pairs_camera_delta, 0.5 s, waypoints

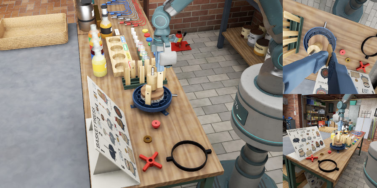R 86 -118 1329, 2 77 63, 20 62 -76, 6. Camera 1034, -1 -76 -65

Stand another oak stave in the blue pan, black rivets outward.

position x=-17 y=+77 z=+36 rotation rx=-0.4 ry=-0.4 rz=+0.4 grip=-6
